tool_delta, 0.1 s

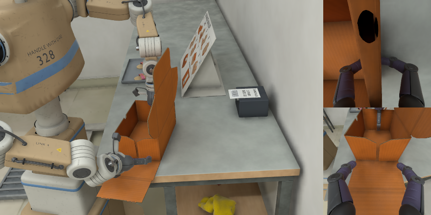R -154 675 881, 23 49 84, 97 0 -26, 100, tips 0 -59 146, 0 57 146. L -77 721 1153, 0 100 -2, 26 2 97, 4, tips 0 12 130, 0 -9 129. Base. Camera 726, -4 49 87, 100 8 0

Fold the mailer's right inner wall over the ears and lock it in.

R486495474500496500484t500506500i500487499 L502499508500501500496t500491495i500509495 B500500500
